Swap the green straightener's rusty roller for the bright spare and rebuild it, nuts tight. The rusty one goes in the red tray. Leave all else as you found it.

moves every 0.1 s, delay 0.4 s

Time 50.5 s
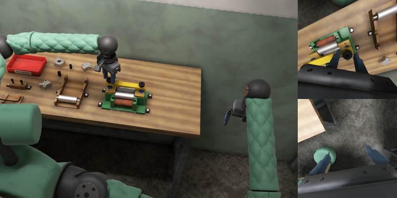C549 R604750430500600500597500474110e592748316 L466771510500600500434500575040e341735521

hold
hold
L499499499500477500500
L499499499500453500500e506496499
L499499499500444500500
L499499500500445500500
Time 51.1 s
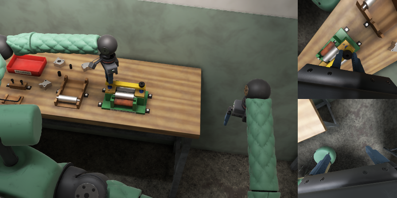C549 R604750430500600500597500474110e592748317 L465771510500600500457500590028e341736521

L498499500500444500500e503495500
L498499500500444500500
L498499500500444500500e504492499
L498499500500443500500
L498499500500444501500
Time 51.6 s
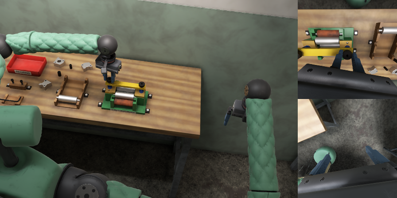C549 R604750430500600500597500474110e592749317 L466771510500600500403500526028e340734520

L498499500500444501500e505492499
L497499500500443500500
L497499500500443500500
L497499499500445501500e503493499
L497499499500443501500
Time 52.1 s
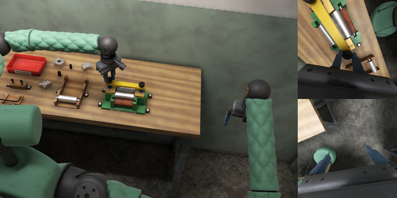C549 R604750430500600500597500474110e592749317 L466771510500600500429500429028e340729520

L497499499500444501500e506489498
L497499499500445500500
L497499499500444500500e504490498
L497499498499444501500
L497499498499445501500
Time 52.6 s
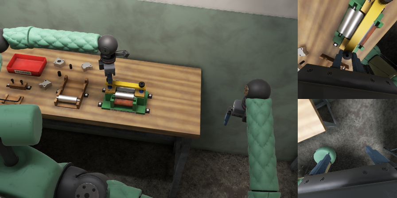C549 R604750430500600500597500474110e592748317 L466771510500600500528500404028e339724519

L497499498499444500500e505491498
L497499498500443500500
L498499498500444500500e506488497
L498499498499443500500
L498498498499443500500e506489497
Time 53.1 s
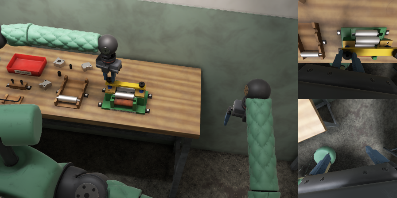C549 R604750430500600500597500474110e592749317 L466771510500600500597500475028e339718518

L498498498500445500512
L498499498500462500500
L499499498500485500500
L499498499500497500500
L498498500500502500500
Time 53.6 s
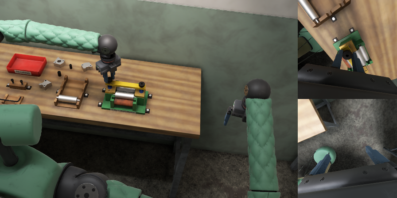C549 R604750430500600500597500474110e592748317 L466771510500600500569500572028e339710516

L498498500500519500500e506505501
L499498499500541500500
L499498499500553500500e507515504
L499499499500556500500
L498499499500557500500
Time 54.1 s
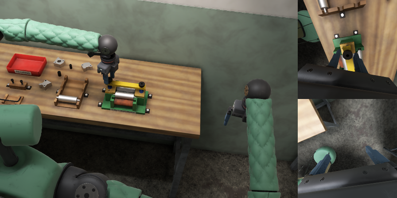C549 R604750430500600500597500474110e592748317 L465771510500600500555500584040e339708516

L498500499500557500500e506517504
L499499500500556500500
L499498499500555500500e507515503
L499499499500556500500
L499498500500557500500e507512502
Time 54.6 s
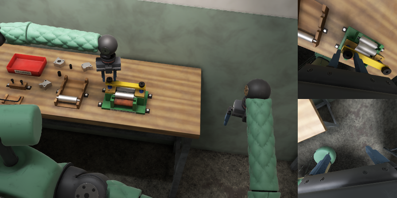C549 R604750430500600500597500474110e592748317 L465771510500600500600500500040e339715517

L499499499500557500500
L498499499500557500500
L498499499500557500500e506513502
L499498500500555500500
L499499499500556500500e508510501
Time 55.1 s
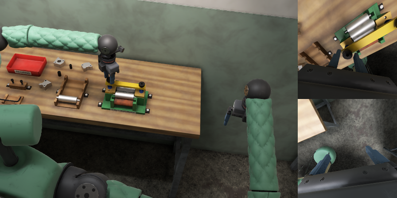C549 R604750430500600500597500474110e592749317 L466771510500600500550500414040e339721519

L499499499500555500500
L499498499500556499500
L499498499500556499500e507509501
L498499500500557500500
L498498499501557500500
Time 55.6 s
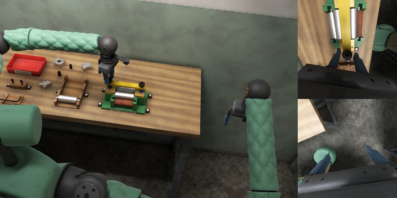C549 R604750430500600500597500474110e592749317 L465771510500600500450500414040e340727520

L498499499500556500500e506510501
L499499499500555500500
L499499499500557500500
L499499499500556500500e505509501
L499498500500556499477
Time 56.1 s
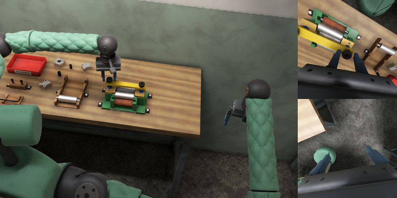C549 R604750430500600500597500474110e592749317 L465771510500600500400500500040e340732520

L499499499500541499500
L498500499500520500500
hold
hold
hold
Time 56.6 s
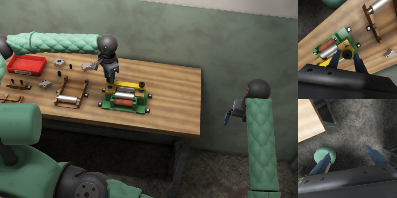C549 R604750430500600500597500474110e592748316 L465771510500600500448500585037e341735521

L499498499500476500500e506495499
L499498499500453500500
L499498499500445500500
L499498500500444500500e505493499
L498498500500444500500
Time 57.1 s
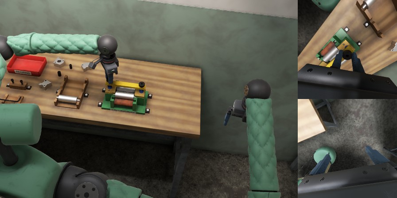C549 R604750430500600500597500474110e592748316 L465771510500600500453500588028e341737521

L498498500500443500500
L498498500500443501500e506493499
L498498500500443500500
L498498500500444500500
L498498500500443501500e506492499
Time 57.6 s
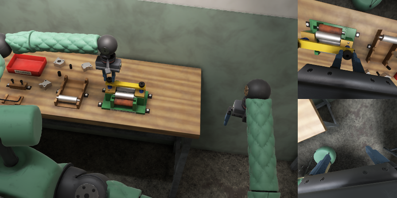C549 R604750430500600500597500474110e592749317 L466771510500600500400500506028e340733520

L497498500500443500500
L497498499500444500500e504492499
L497498499500444501500
L497498499499443501500e506490498
L497498499499445500500
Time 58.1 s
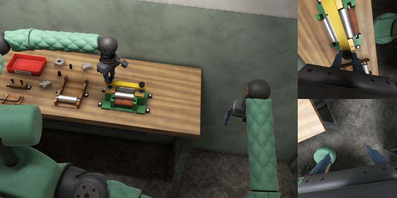C549 R604750430500600500597500474110e592749317 L466771510500600500446500416028e340728520

L497498499500443501500
L497498499499444501500e506490498
L497498498499444500500
L497498498500444500500
L497498498500445500500e505491498
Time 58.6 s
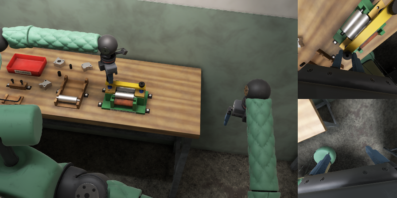C549 R604750430500600500597500474110e592749317 L466771510501600500546500411028e339723519

L497498498499444500500
L498498498500444500500e507488497
L498498498500444500500
L498498498499444500500e506488497
L498498499499445500500
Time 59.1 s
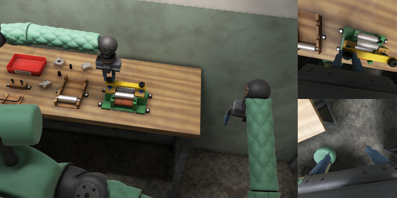C549 R604750430500600500597500474110e592749317 L466771510500600500600500496028e339716518

L499496498500462500500
L499494499500486500500
L498494499500497500500
L498496499
hold
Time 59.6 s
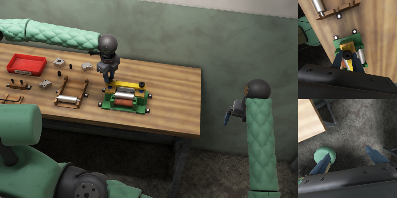C549 R604750430500600500597500474110e592748317 L465771510500600500556500583028e339709516

hold
L498494504500522500500
L495491509500544500500e501512503
L490498518500550500500e497516504
L487506527500548500500e492522506
L485513532500547500500e492525506
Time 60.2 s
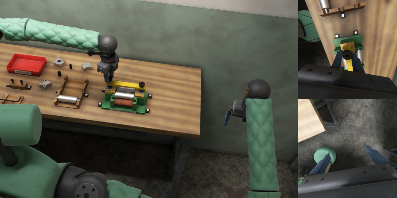C549 R604750430500600500597500474110e592748317 L465769510500600500551500586028e339707515

L485519533500548500500e491527506
L486523532500549500500e493527505
L487526529500549500500e496528505
L487529528500549500500e494527504
L488532524500550499500e496525503
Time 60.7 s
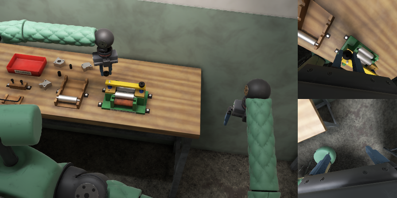C549 R604750430500600500597500474110e592748317 L460771521500600500599500517028e333716517

L490535521501550499500
L492535517501550500500
L494533511500553500500e502524502
Re501496503 L496527505500554500500e504518502
L498517502501555500500e504512501
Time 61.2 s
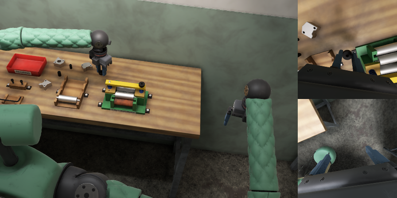C549 R604750430500600500597500474110e592749317 L453787537500600499573499432028e327729519

Re501495503 L499509500501548499518e506509501
L499504499500527500500
hold
hold
hold
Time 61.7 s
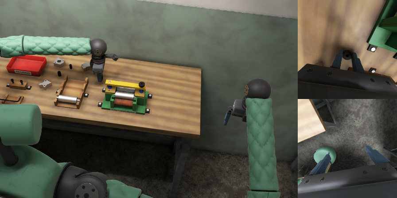C549 R604750430500600500597500474110e592749317 L450803542500600500484500401028e325739520

hold
L499491499
L500482498500501499500
L507471493500508499500
L515463487500517500500
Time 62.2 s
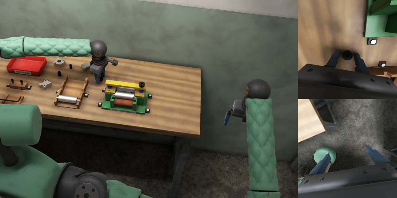C549 R604750430500600500597500474110e592749317 L450804542500600500461500408046e325741520

L524461480500527500500e529482500
L529463476500535500500
L531466474501543500500
L532468473500550500500e540490498
L533470472500554500500e542491497
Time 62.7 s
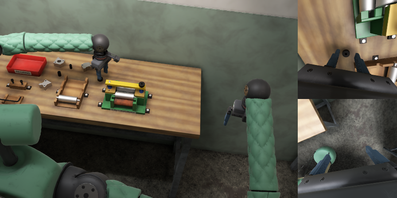C549 R604750430500600500597500474110e592749317 L455791539500600500445500416046e328736520

L535470471500557500500e543494496
L535473471500557500500e543496495
L536474470500557499500e545495493
L537477470500555499500e547496491
L536480470500550500500e548497489
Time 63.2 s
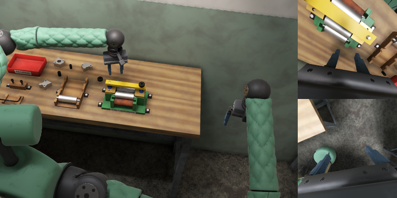C549 R604750430500600500597500474110e592749317 L474774526500600500401500490046e346728520

L537485469500544500500e548500488
L535494471500537499500e545503488
L522512481500527499500
L508526492500518500500
L500526498500509500500
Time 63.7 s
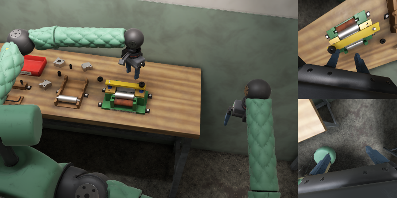C549 R604750430500600500597500474110e592749317 L496762511499600500438500579046e368724517

L499516499500503499471
L499506499
hold
hold
hold
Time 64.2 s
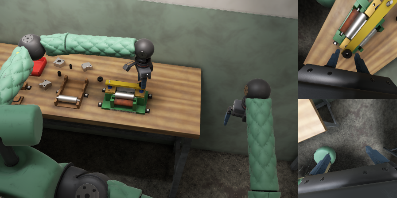C549 R604750431500600500597500474110e592749317 L505771505500600500471500596046e379729516

hold
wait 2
L499499499500477500500e505499498
L499499499500454500500
L499499499500447500500e505498498
L499499499500446500500
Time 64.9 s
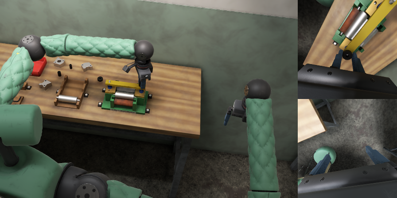C549 R604750430500600500597500474110e592749317 L505772505500600500472500596029e379730516

L498499499500445500500e507494497
L498499500500445500500
L498499500500446500500
L498499500500446500500e507495497
L498499500500446500500
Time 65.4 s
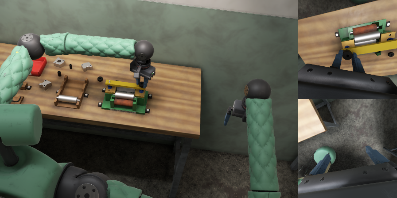C549 R604750430500600500597500474110e592748317 L505772505500600500410500543029e379728516

L498499500500446500500e506494497
L498499500500445500500
L498499499500446500500e506494497
L498499499500445500500
L498499499500445500500e507492496
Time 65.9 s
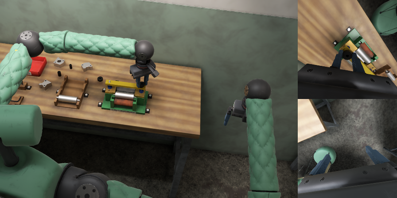C549 R604750430500600500597500474110e592749317 L505772505500600500416500446029e378723515

L497499499500445500500
L497499499500445500500e506492496
L497499499500446500500
L497499499500445500500e507492496
L497499499500445500500
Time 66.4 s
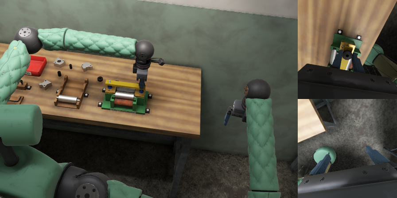C549 R604750430500600500597500474110e592749317 L505772505500600500502500400029e378718514

L498499499500446500500e507490495
L498499498500444500500
L498499498500443500500e507489494
L498499498499442500500
L498499498500442500500e508487493
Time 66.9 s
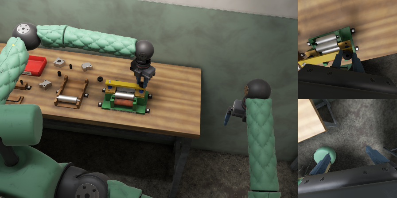C549 R604750430500600500597500474110e592748317 L505772505500600500586500449029e378712513

L498498498500442500500
L498498498500446500511e509486492
L498499499500465500500
hold
L499498499500498500500
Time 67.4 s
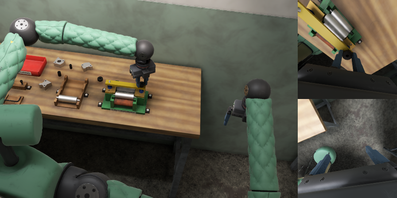C549 R604750430500600500597500474110e592749317 L505772505500600500586500551029e378703510

L499497499500502500500
L498498499500521500500
L498498499500543500500e506517504
L499499500500554500500
L499499499500556500500e507522505
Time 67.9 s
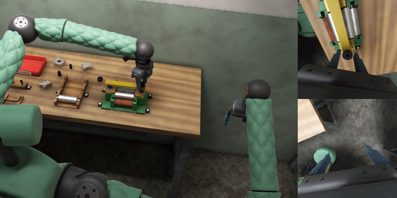C549 R604750430500600500597500474110e592748317 L505772505500600500558500582040e379698508

L499499499500555500500
L499498499500556500500e507520504
L499499500500556500500
L498499499500557500500e507518503
L498499499500557500500
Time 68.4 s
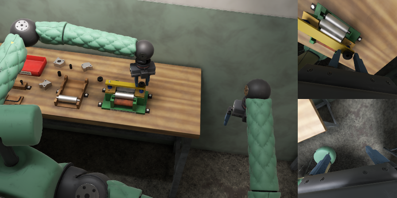C549 R604750430500600500597500474110e592749317 L505772505500600500599500511040e378705510

L499498499500555500500e506517502
L499499500500556500500e507515501
L499498500500555500500
L498499499500555500500e507515501
L498499499500557500500
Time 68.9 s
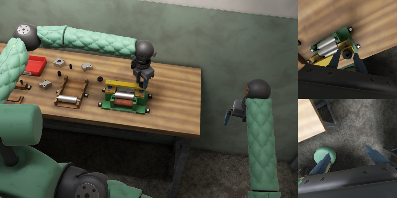C549 R604750430500600500597500474110e592748317 L505772505500600500558500419040e378713513

L499498499500557500500e507513500
L499499499500556500500
L499498499500557499500e507512500
L498498499500556500500
L498498499500556500500e509510499
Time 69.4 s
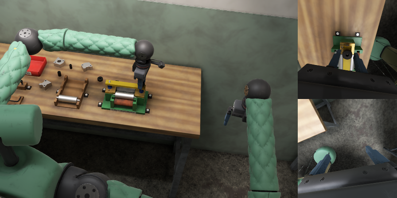C549 R604750430500600500597500474110e592749317 L505772505500600500460500408040e378720514

L499499499500555500500
L499499500500555499500e508510499
L499499500500557499500
L498498499501557500500
L498498499501557500500e508509499
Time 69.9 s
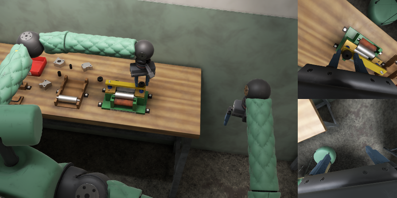C549 R604750430500600500597500474110e592749317 L505772505500600500401500489040e378725515

L499499499500554500477
L499498499500538500500
L499499499500517500500
hold
hold
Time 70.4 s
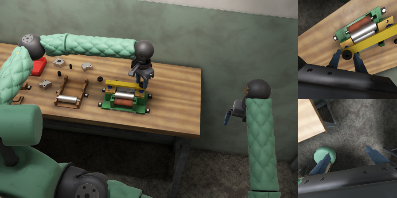C549 R604750430500600500597500474110e592749317 L505772505500600500442500581040e379729516

hold
L499498499500477499500e505497498
L499498499500453499500
L499498499500445500500e504497498
L499498499500444500500
L499498499500444500500e506495497
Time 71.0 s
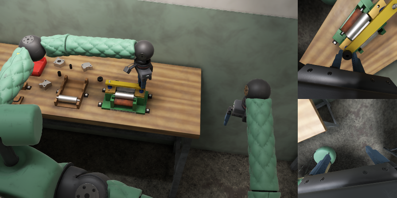C549 R604750430500600500597500474110e592748317 L505772505500600500464500593029e379730516

L498498500500444500500
L498498500500444500500e506494497
L498498500500444500500
L498498500500443500500e506494497
L498498500500444500500
